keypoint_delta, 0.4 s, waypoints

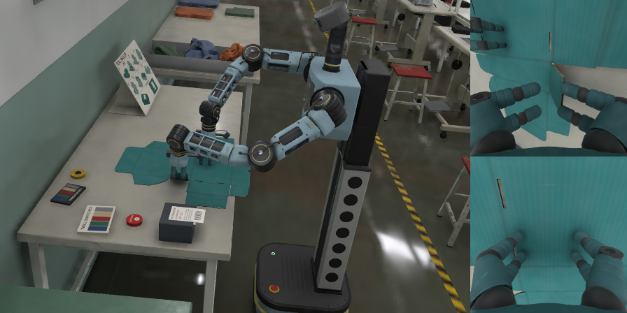R -37 1010 1806, 0 100 0, -6 0 -100, 75, tips 19 -46 131, 19 46 131, -19 45 131, -19 -46 131. L -129 964 1603, 2 89 46, -4 46 -89, 23, tips 19 22 107, 19 -18 107, -19 -18 107, -19 20 107. Base. Camera 1807, 4 48 87, 100 -8 0

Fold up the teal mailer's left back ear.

R500513500501500505501501496t500504500i500504500m500504500r500502501 L501489559501502497502496506t500501502i500495502m500495502r500503502 B500500500
